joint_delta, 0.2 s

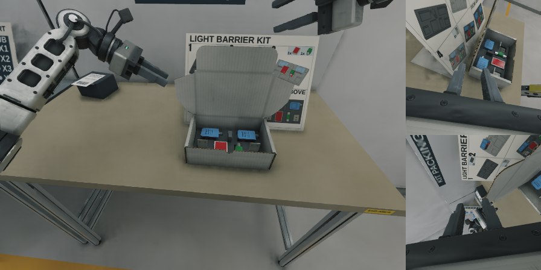R joints 80 35 -42 96 -99 68 99, 555 -66 342, 56 71 -42, -34 -27 -90, 32. L joints 63 44 -34 78 -76 84 -48, 552 202 193, 23 -79 -57, -96 -28 0, 30. Torso joints 364. Base. Head 10 42. Camera 122 15 394, 73 13 -67, 17 -98 0

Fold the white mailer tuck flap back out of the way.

R467498541458576484508500 B500500500
